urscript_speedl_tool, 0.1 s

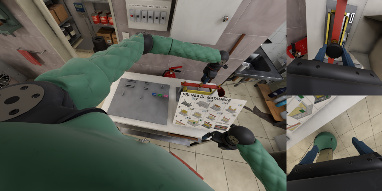R 429 694 93, 0 100 0, 88 0 -48, 110. L 484 633 547, 0 100 0, -20 0 -98, 47. Base. Head 29 57. Camera 856, -1 84 54, 100 1 0

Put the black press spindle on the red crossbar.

speedl(in_tool([0.000, 0.000, 0.000, 0.00, 0.00, 0.00]), a=5) # right
rq_move(0) # right
speedl(in_tool([0.001, 0.002, 0.013, 0.00, 0.00, 0.00]), a=5) # left
rq_move(170) # left
set_base([0.000, 0.000, 0.00])
set_head([0.00, 0.00])
